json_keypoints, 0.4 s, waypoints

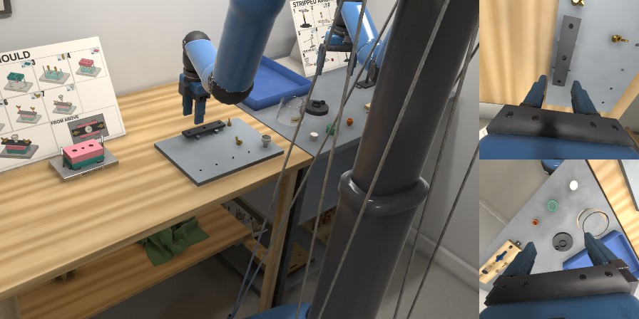R 486 -325 198, 0 0 -100, 30 96 0, 94. L 526 142 89, 0 0 -100, -98 -20 0, 50. Base. Camera -693 681 844, 71 -42 -56, -45 -89 10
{"right": {"points": [485.7, -325.1, 317.7, 468.8, -379.1, 197.5, 502.6, -270.2, 197.9]}, "left": {"points": [526.6, 142.2, 208.8, 491.9, 135.2, 88.9, 560.2, 149.4, 88.6]}, "base": [0.0, 0.0, 0.000]}

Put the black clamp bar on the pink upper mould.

{"right": {"points": [485.8, -324.9, 317.9, 469.0, -378.9, 197.7, 502.7, -270.0, 198.1]}, "left": {"points": [530.2, 101.9, 196.6, 495.7, 94.2, 76.8, 564.0, 108.3, 76.5]}, "base": [0.3, 0.1, 0.000]}
